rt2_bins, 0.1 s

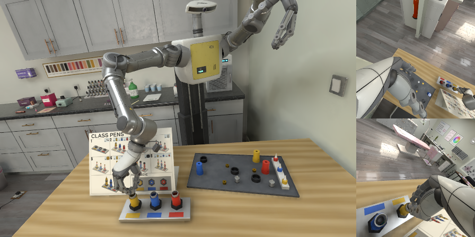R 552 -683 109, 0 0 -100, 15 -99 0, 12, tips 16 34 134, 26 62 135, 7 63 135, -11 47 60. L 693 -203 585, -42 -54 -73, -79 -17 59, 104, tips 9 10 133, 25 -112 135, 6 -113 135, -11 -113 131. Base. Camera 1109 -708 593, -83 38 -40, 46 88 -12

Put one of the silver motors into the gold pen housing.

0 127 127 126 142 132 128 255 128 128 128 128 128 128 128 128 128 128 128 128 128 128 128 128 128 128 0 128 128 128 128 128 128 128 128 128 128 128 128 128 128 128
